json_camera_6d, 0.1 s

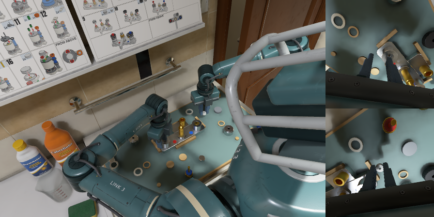R 185 13 1029, 9 69 72, 96 -25 13, 17. L -3 131 906, 9 69 72, 41 -69 60, 30. Base. Camera 1661, -9 -69 -72
{"right": {"position": [0.185, 0.013, 1.029], "rotation": [-0.269, -0.681, 0.681, 0.959, -0.253, 0.125], "gripper": 0.017}, "left": {"position": [-0.003, 0.131, 0.906], "rotation": [-0.906, -0.245, 0.344, 0.413, -0.685, 0.600], "gripper": 0.030}, "base": [0.000, 0.000, 0.000]}

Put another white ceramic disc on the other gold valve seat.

{"right": {"position": [0.162, 0.026, 0.991], "rotation": [-0.268, -0.677, 0.685, 0.959, -0.256, 0.122], "gripper": 0.000}, "left": {"position": [-0.019, 0.168, 0.881], "rotation": [-0.907, -0.243, 0.345, 0.412, -0.684, 0.601], "gripper": 0.030}, "base": [0.000, 0.000, 0.000]}
